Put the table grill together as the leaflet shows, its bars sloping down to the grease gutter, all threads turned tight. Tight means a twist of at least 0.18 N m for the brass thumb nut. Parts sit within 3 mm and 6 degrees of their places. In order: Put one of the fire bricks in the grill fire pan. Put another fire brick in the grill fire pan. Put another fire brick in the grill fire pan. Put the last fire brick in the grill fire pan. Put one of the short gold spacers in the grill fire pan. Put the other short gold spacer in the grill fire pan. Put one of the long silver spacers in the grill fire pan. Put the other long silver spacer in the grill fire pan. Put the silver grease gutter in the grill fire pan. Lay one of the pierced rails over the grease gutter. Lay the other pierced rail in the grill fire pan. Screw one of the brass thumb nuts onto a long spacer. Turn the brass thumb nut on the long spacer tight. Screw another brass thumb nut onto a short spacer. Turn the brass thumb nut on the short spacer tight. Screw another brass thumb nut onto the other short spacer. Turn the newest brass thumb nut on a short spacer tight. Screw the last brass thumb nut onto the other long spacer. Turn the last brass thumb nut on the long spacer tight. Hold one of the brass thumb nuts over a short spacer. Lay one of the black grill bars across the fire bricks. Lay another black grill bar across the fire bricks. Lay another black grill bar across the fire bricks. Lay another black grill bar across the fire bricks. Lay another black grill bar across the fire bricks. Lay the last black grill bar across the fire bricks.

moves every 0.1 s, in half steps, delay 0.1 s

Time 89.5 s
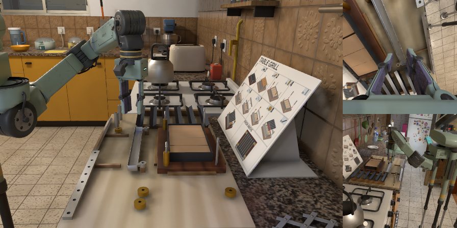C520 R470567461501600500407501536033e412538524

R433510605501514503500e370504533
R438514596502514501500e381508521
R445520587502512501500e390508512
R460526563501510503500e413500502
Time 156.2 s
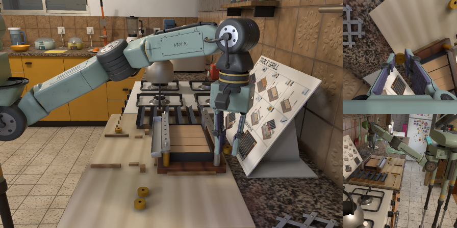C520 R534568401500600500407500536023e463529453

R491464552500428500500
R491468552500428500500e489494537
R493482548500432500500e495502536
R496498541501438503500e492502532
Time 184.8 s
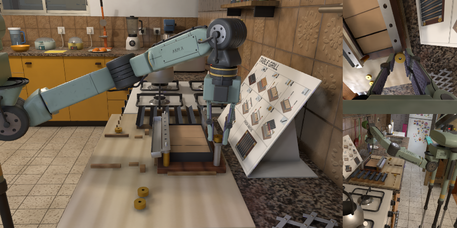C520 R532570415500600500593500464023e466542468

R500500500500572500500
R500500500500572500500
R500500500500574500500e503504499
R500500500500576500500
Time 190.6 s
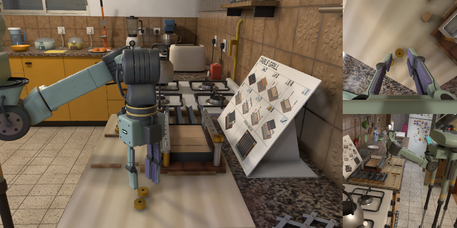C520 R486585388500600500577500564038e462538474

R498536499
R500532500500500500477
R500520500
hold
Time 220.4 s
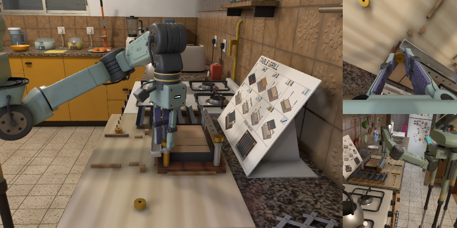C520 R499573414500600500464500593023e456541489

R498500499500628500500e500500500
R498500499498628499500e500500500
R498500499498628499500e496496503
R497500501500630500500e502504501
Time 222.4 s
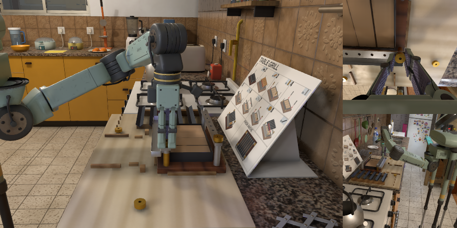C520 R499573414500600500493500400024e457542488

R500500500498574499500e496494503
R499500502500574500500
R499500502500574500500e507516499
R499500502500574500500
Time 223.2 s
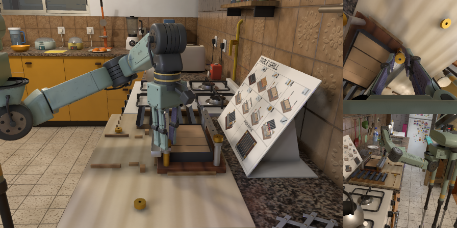C520 R499573414500600500422500437024e459545488

hold
hold
R500500500500500500500
hold
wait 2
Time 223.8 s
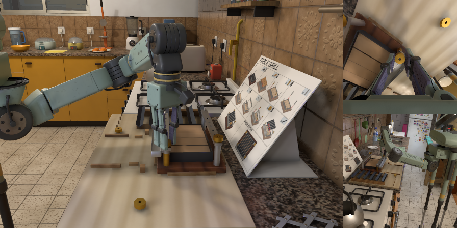C520 R499573414500600499422500438024e459546488

R499500502500500500510
R500500500500500500509
R500500500
hold
hold
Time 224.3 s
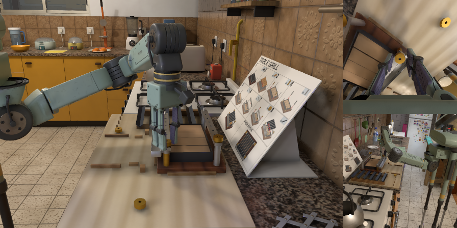C520 R499573414500600499422500438033e459546488

hold
R500498500500500500505
R499482502
R497464505502498501500
R488458519502476501500e485472508
R476470537502450501500e469468529
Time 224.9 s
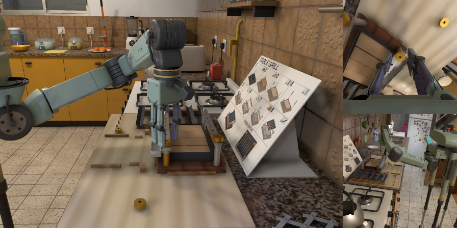C520 R498569415500600500423500437038e458543488

R468484551500430500500e456474549
R464498556500424500500e453484554
R462506555500420500500e448486556
R462510555500420500500e443484556
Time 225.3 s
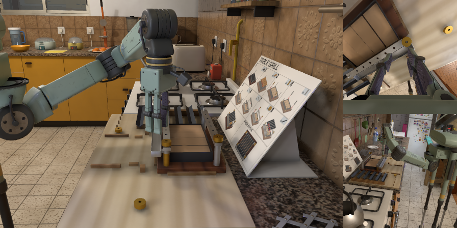C520 R492566425500600500462500407038e448539499

R461512556499422502500e441484552
R461514556499420502500e434482551
R463514557501420503500e433482546
R463514557502420501500e430480542
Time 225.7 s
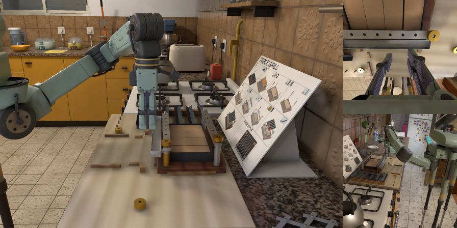C520 R484569436501600500517500401038e435535509

R461514556500418500500e424482541
R461514556500418500500e422480536
R462512555499420502500e422482531
R464514556499422502500e435504534
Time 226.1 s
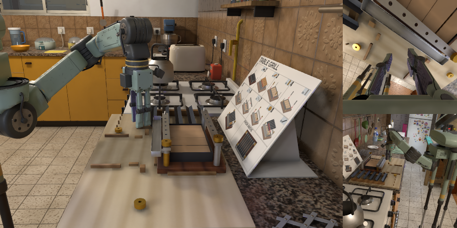C520 R476572448501600500568499427038e419531517

R463514557499420502500e438514533
R463516557501420503500e431506527
R462514555502420501500e421488517
R462514555502420501500e428506521
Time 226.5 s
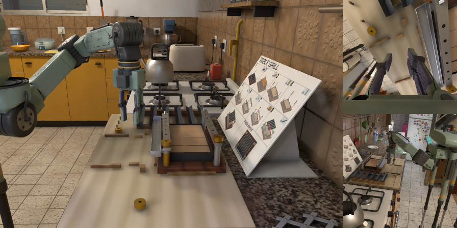C520 R469575459500600500597500475038e405532523

R461516556500420500500e432518521
R463520557499420502500e426510515
R465522554501424503500e420492505
R466524548502430501500e432502505
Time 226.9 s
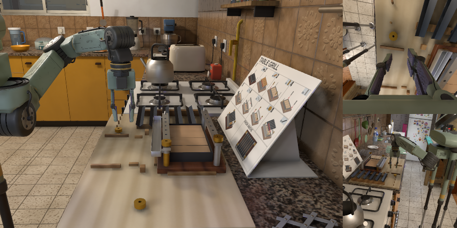C520 R461579471500600500595500531038e389534526

R474528536500446500500e459528513
R484530526500464500500e476532515
R493522512499482502500
hold
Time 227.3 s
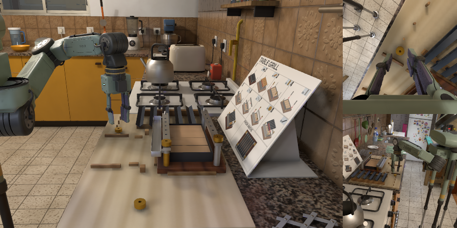C520 R457584478500600500579500561038e383538528

hold
hold
R500514500
R500530500
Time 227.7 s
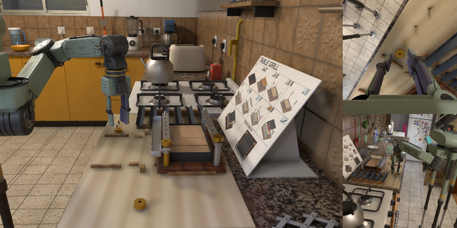C520 R456586478500600500579500562038e383539529

R500538500
R500532500501500498477
R498520499
hold
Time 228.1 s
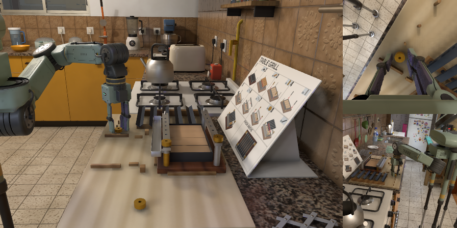C520 R456592478500600500579500562031e383542530

hold
hold
hold
hold
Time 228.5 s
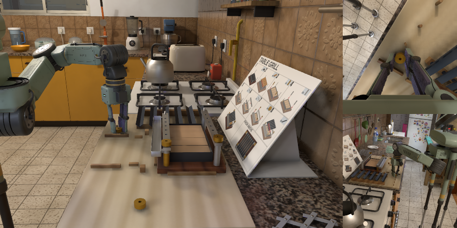C520 R456592478500600500579500562023e383542530

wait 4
R500498500
R500494500
R502482501
R504468500500494500500e500476491
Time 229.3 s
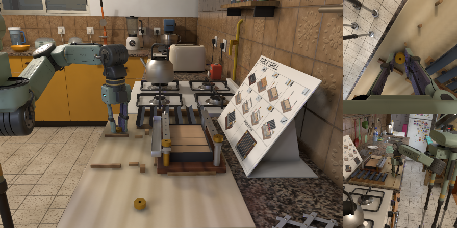C520 R456591478500600500579500562023e383541530

R512458499502474501500
R522454498501452503500e520468488
R531460496499436502500e532478490
R538466497500424500500e536484492
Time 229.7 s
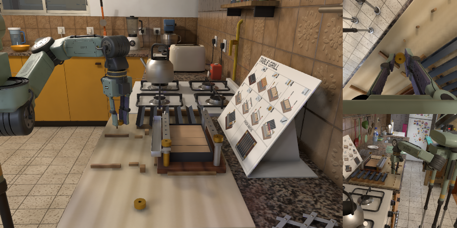C520 R459583477500600500563500578023e386535527

R540470496500418500500e537482490
R540474496500418500500e539494494
R540476496500416500500e541496495
R540480496501418498500e539496494
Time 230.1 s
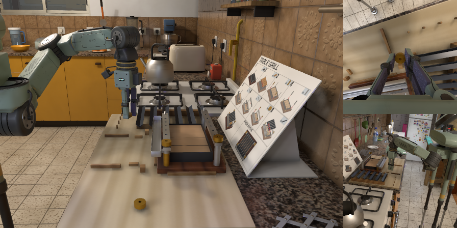C520 R468577477499600500510500600023e395533525

R539480498503416499500e542500493
R540480496500416500500e538492488
R540480496500416500500e538494488
R540480496500414500500e533484485
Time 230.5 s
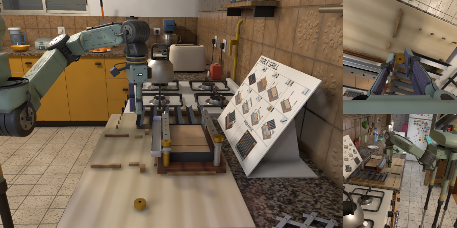C520 R476573476500600500453500588023e403531523

R540482496501416498500e536494487
R540480496501416498500e533488484
R540482496500416500500e537498486
R540482496500414500500e534490482
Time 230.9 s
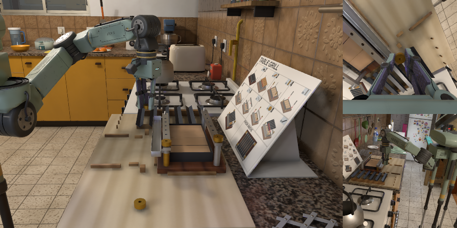C520 R484569475500600500411500546023e410530520

R540486496500414500500e539500487
R539488495503418499500e533494484
R538494497501422498500e527490483
R535500498501428498500e529502488
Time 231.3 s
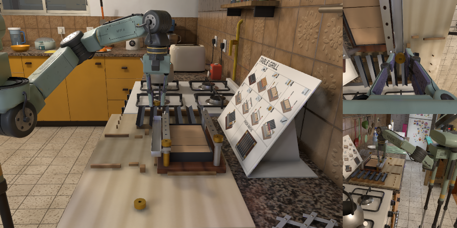C520 R492566474500600500401500489023e417528517

R526508498500444500500e525512495
R517516498500466500500
R507512499500484500500
hold
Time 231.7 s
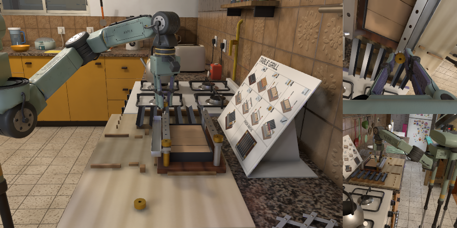C520 R497568474500600500410500456023e421530516

hold
hold
R500502500
R500506500
R500510500
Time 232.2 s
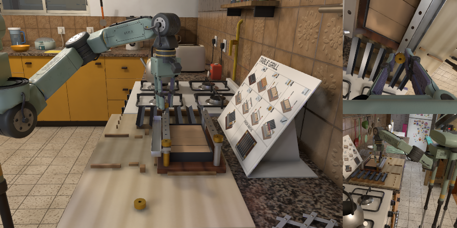C520 R497568474500600500411500455023e421530516

R500512500
R500510500
R500510500
R500510500
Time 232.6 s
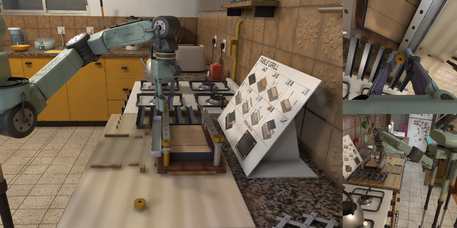C520 R497570474500600500411500455023e421531517

R500510500
R500510500
R500510500
R500510500
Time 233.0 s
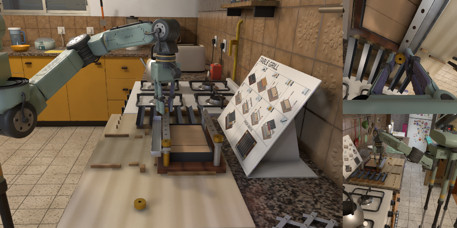C520 R497573474500600500411500455023e421532517

R500500500
hold
hold
hold
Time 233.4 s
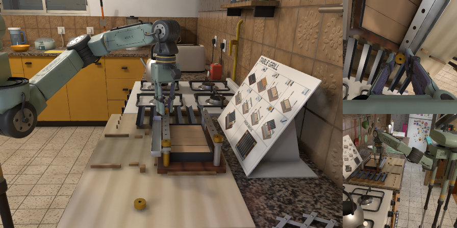C520 R497573474500600500411500455023e421532517

hold
hold
R500500500500550500500
R500500500500598500500e515534510
R500500500500624500500
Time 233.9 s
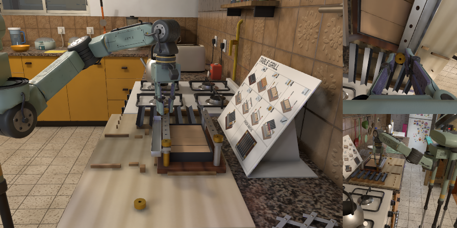C520 R497573474500600500401500485023e422536518

R500500500500626500500e518542509
R500500500498624499500e507518504
R500500500498626499500e501508503
R500500500498628499500e496496500
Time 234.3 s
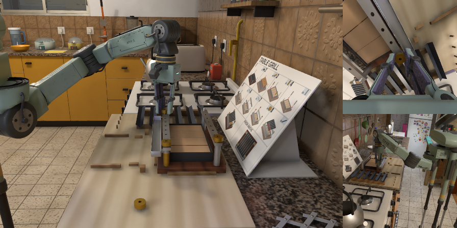C520 R497573474500600500427500568023e425541519

R500500500498626499500e499502502
R499500502498628499500e495496502
R499500502498626499500e499504502
R499500502498624499500e497500501
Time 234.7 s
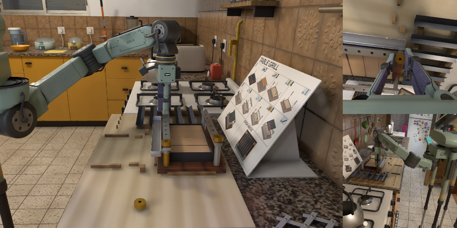C520 R497573474500600500507500600023e424540519

R500500500498626499500e499504502
R499500502498628499500e495496502
R499500502498628499500e499504502
R499500502498628499500e497496501
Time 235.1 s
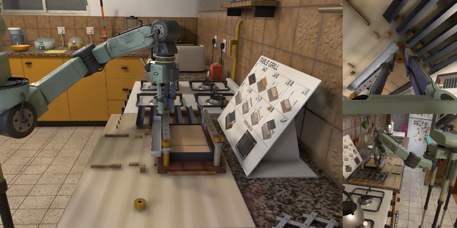C520 R497573474500600500582500558023e424541519

R500500500500626500500e502504501
R500500500500626500500e498496499
R502500501500626500500e502506501
R502500501498628499500e498496499
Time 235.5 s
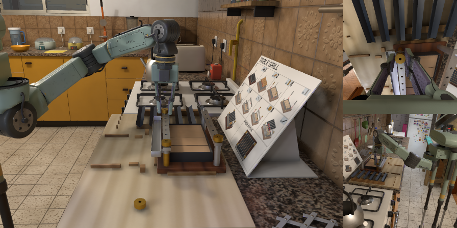C520 R497573474500600500596500472023e424541519

R502500501498626499500e502504501
R500500500498624499500e498496499
R500500500500626500500e502504501
R500500500498626499500e502504501
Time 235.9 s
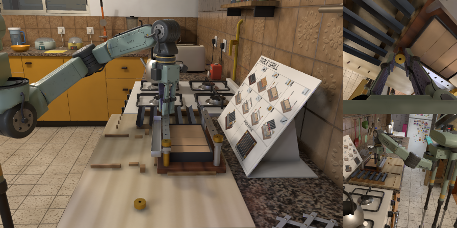C520 R497573474500600500539500408023e424541519

R500500500498618499500e502504501
R500500500498578499500
R500500500500524500510e498496499
R500498500500456500500
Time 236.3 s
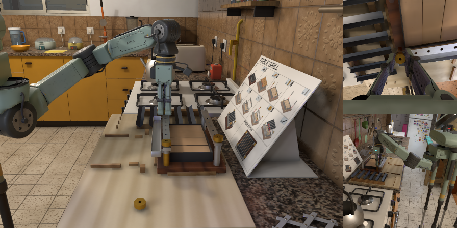C520 R497573474500600500485500401024e425541519

R498496499500404500500e483464493
R498496499500376500500e478454491
R497500501500370500500e477452488
R500500500500370500500e488476493
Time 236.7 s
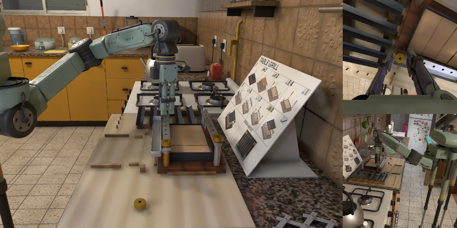C520 R497573474500600500558500418033e421533518

R500500500500372500500
R500500500500374500500e500500500
R500500500500372500500e500500500
R500500500500372500500e504504500
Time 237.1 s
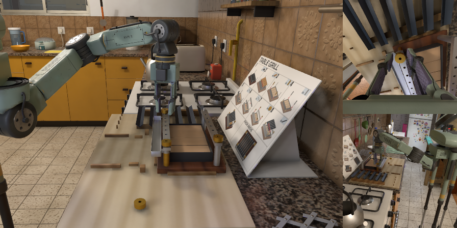C520 R497573474500600500600500495033e420532517

R500500500502374501500e504504500
R500500500500372500500
R501500498500374500500e502502501
R500500500500372500500
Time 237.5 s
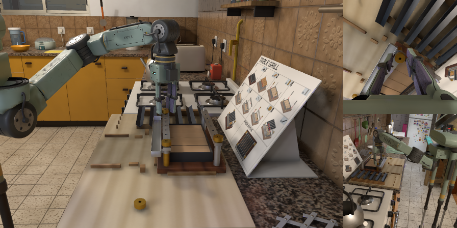C520 R497572474500600500567499574033e420531517

R501500498500372500500e504506502
R500500500500372500500e502504501
R500500500500372500500e502504501
R502500501500372500500e503502499
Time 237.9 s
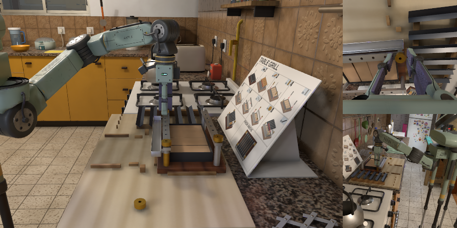C520 R497573474500600500483500599033e420532517

R500500500500372500500
R500500500500372500500e502504501
R499500502500374500500e502504501
R502500501500374500500e504506502
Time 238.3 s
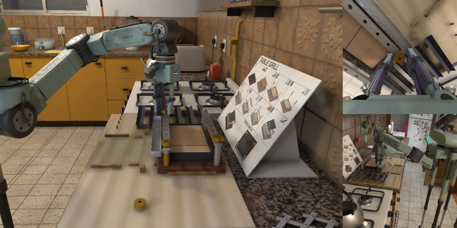C520 R497573474500600500412500548033e420532517

R502500501500372500500e502502501
R500500500500372500500e498496499
R500500500500382500483
R500500500500422500500
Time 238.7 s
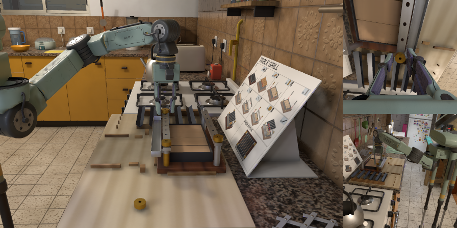C520 R497573474500600500407500463032e420531517

R500500500500468500500
hold
R499500502
hold
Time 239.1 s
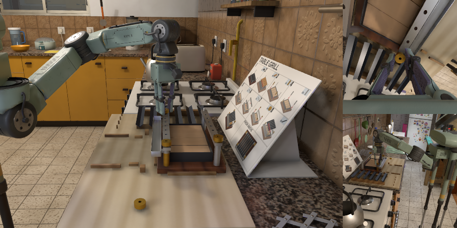C520 R497572474500600500413500451024e419530516

R500500500500508500500
R500500500500550500500
R500500500500596500500e514534512
R500500500500622500500
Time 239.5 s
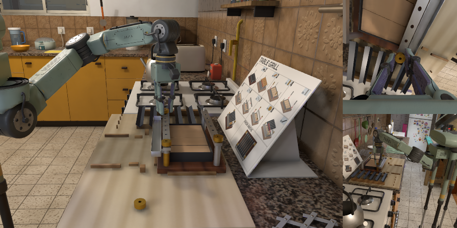C520 R497572474500600500402500482023e421533517

R500500500500624500500e519542510
R500500500500628500500
R500500500500630500500e507516504
R500500500500626500500e502504501
